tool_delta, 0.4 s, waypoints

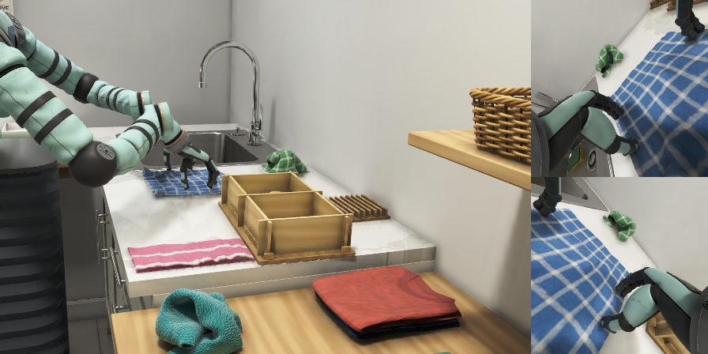R -157 419 1407, 3 100 1, 92 -4 38, 47, tips 12 9 104, 18 70 105, 3 69 105. L -229 418 1579, 3 100 2, -92 3 -38, 47, tips 13 -9 105, 18 -69 106, 4 -70 105. Base. Camera 443, 1 27 96, 100 -3 0

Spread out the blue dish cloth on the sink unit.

R501500511500500500501t500500500i500500500m500500500 L500500512500500500501t500500500i500500500m500500500 B500500500
